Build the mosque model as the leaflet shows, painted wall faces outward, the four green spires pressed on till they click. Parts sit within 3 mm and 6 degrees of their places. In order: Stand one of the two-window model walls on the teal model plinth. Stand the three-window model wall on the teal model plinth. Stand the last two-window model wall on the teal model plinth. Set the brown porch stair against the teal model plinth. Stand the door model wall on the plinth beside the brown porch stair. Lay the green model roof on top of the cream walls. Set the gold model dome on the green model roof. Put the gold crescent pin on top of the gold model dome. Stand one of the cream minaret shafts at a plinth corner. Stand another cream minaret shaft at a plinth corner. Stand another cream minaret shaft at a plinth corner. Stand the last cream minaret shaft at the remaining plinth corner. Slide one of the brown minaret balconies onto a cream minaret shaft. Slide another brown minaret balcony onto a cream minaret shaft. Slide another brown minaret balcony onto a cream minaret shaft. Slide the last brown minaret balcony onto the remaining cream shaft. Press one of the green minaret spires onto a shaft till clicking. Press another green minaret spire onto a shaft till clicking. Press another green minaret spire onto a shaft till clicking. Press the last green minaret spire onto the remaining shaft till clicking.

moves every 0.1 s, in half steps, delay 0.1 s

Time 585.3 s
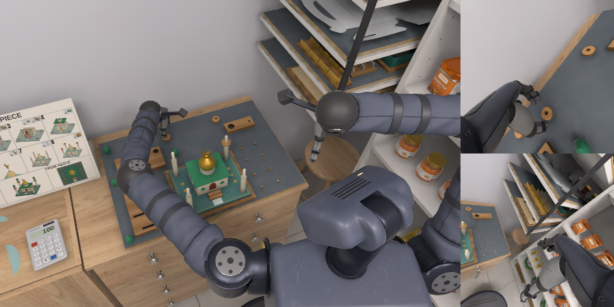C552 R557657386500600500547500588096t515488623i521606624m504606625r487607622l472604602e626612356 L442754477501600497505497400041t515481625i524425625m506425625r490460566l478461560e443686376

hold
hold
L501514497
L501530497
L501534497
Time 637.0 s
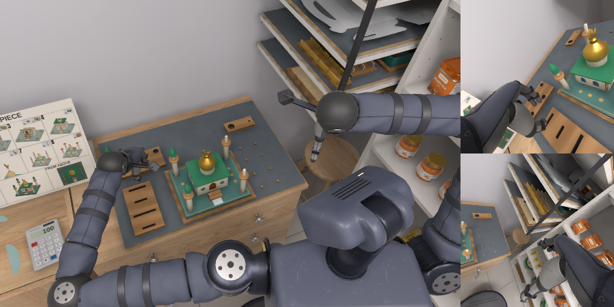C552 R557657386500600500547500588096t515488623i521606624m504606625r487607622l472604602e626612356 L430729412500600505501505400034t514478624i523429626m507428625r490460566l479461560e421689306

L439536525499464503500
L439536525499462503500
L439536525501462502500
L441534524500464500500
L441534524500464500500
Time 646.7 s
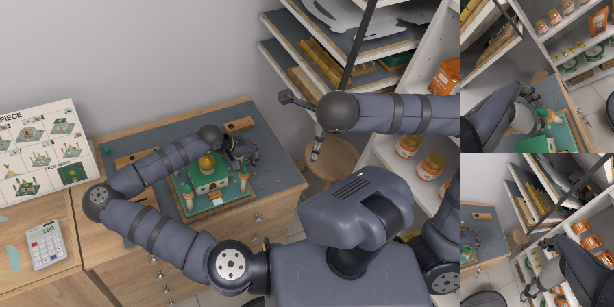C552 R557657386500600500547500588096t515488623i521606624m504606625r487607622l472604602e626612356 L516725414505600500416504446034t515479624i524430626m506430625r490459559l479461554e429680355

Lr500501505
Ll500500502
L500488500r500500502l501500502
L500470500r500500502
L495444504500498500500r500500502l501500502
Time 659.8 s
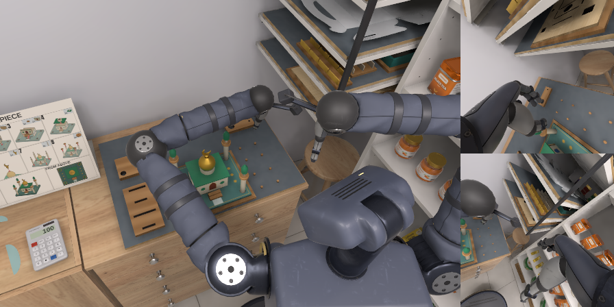C552 R557657386500600500547500588096t515488623i521606624m504606625r487607622l472604602e626612356 L533701443494600503491502400033t515478625i524429625m506429625r490460566l479461560e457661383

L581492483494470487500e570480535
L563494488496478491500e556484524
L542494491497486495500
L520496495
L504500498499498498500
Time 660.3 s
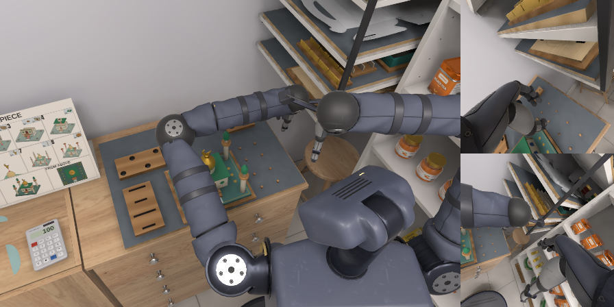C552 R557657386500600500547500588096t515488623i521606624m504606625r487607622l472604602e626612356 L545700440499600499506499400033t515478625i524429625m506429625r490460566l479461560e470657389

L500500500
hold
hold
L500500500
hold
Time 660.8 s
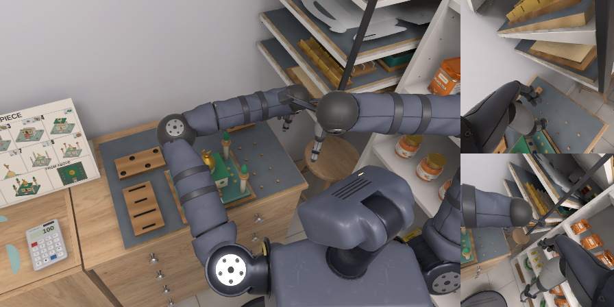C552 R557657386500600500547500588096t515488623i521606624m504606625r487607622l472604602e626612356 L545700440500600499506499400033t515478625i524429625m506429625r490460566l479461560e470657389

hold
hold
hold
hold
hold
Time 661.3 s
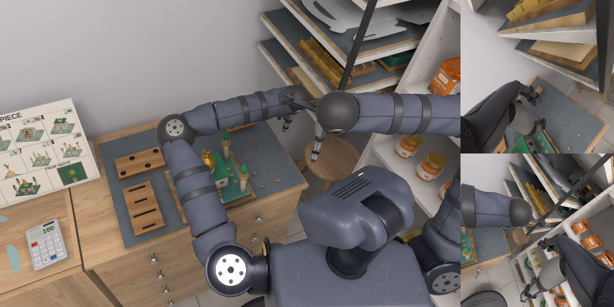C552 R557657386500600500547500588096t515488623i521606624m504606625r487607622l472604602e626612356 L545700440500600499506499400033t515478625i524429625m506429625r490460566l479461560e470657389

hold
hold
hold
hold
hold
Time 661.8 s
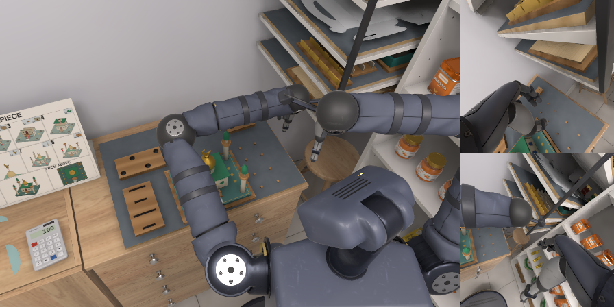C552 R557657386500600500547500588096t515488623i521606624m504606625r487607622l472604602e626612356 L545700440500600499506499400033t515478625i524429625m506429625r490460566l479461560e470657389

done
